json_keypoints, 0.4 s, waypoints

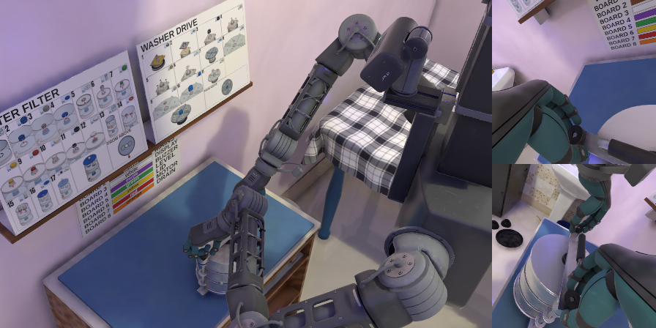R 468 -91 198, 0 0 -100, 52 86 0, 30, tips 15 24 124, 24 69 125, 6 69 125, -10 40 66. L 525 89 198, 0 0 -100, -87 -49 0, 30, tips 15 -25 124, 24 -70 125, 7 -69 125, -10 -40 66. Base. Camera 156 933 1390, 23 -69 -68, -93 -37 7
{"right": {"points": [468.0, -91.4, 318.5, 454.7, -112.4, 198.5, 480.5, -69.6, 198.5], "thumb": [14.7, 24.3, 124.2], "index": [23.6, 69.3, 125.0], "middle": [6.0, 69.3, 125.5], "ring": [-9.7, 40.1, 65.7]}, "left": {"points": [525.0, 88.5, 318.0, 503.3, 76.3, 198.0, 546.8, 100.8, 198.0], "thumb": [15.4, -24.5, 124.4], "index": [23.9, -69.6, 125.4], "middle": [6.5, -69.1, 125.3], "ring": [-10.2, -40.2, 65.7]}, "base": [0.0, 0.0, 0.000]}

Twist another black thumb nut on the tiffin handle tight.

{"right": {"points": [466.6, -92.0, 318.8, 454.2, -108.2, 198.8, 477.9, -75.1, 198.8], "thumb": [14.6, 25.9, 124.4], "index": [23.6, 62.5, 125.1], "middle": [6.0, 59.7, 125.6], "ring": [-9.7, 40.1, 65.2]}, "left": {"points": [525.2, 89.3, 318.5, 506.9, 80.7, 198.5, 543.7, 97.8, 198.5], "thumb": [15.4, -26.6, 124.4], "index": [23.9, -61.2, 125.5], "middle": [6.6, -65.0, 125.6], "ring": [-10.3, -40.2, 65.8]}, "base": [0.0, -0.1, 0.000]}
